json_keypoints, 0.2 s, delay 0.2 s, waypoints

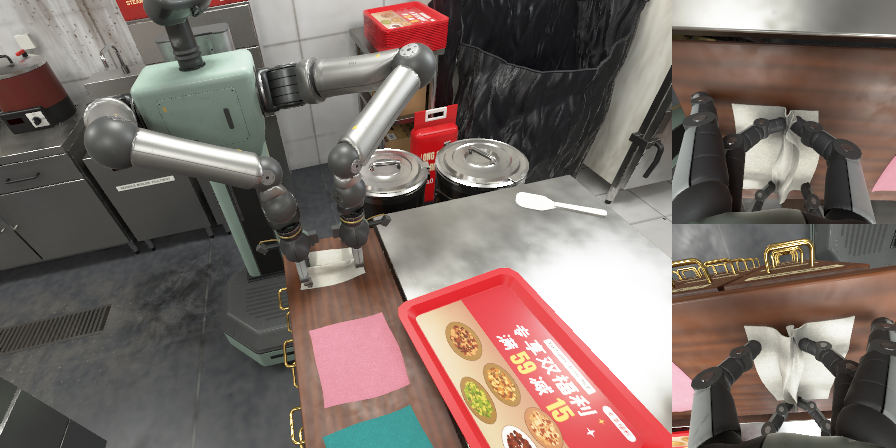R 439 180 2, 1 11 -99, -100 6 -1, 43, tips 0 -36 145, 23 96 135, 0 25 145, -23 96 135. L 432 316 0, 0 0 -100, 100 -4 0, 1, tips 0 15 141, 23 -86 142, 0 -4 140, -23 -86 142. Camera 1073 215 729, -74 7 -67, 19 98 -11
{"right": {"points": [437.5, 167.3, 121.7, 470.6, 178.4, 2.6, 407.7, 182.1, 2.1], "thumb": [0.0, -36.1, 144.6], "index": [23.0, 95.7, 135.0], "middle": [0.0, 24.7, 145.1], "ring": [-23.0, 95.7, 135.0]}, "left": {"points": [432.2, 315.5, 119.8, 443.1, 315.3, -0.1, 421.7, 316.2, -0.2], "thumb": [0.0, 15.0, 141.4], "index": [23.0, -85.8, 142.0], "middle": [0.0, -4.1, 140.0], "ring": [-23.0, -85.8, 142.0]}}

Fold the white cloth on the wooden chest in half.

{"right": {"points": [438.9, 167.2, 118.2, 465.4, 178.1, -1.3, 413.2, 181.1, -1.1], "thumb": [0.0, -24.7, 143.6], "index": [23.0, 88.7, 140.0], "middle": [0.0, 24.2, 144.6], "ring": [-23.0, 88.7, 140.0]}, "left": {"points": [431.3, 315.8, 119.3, 444.8, 315.6, -0.7, 417.5, 316.6, -0.7], "thumb": [0.0, 14.9, 143.6], "index": [23.0, -91.8, 137.7], "middle": [0.0, -9.6, 144.2], "ring": [-23.0, -91.8, 137.7]}}
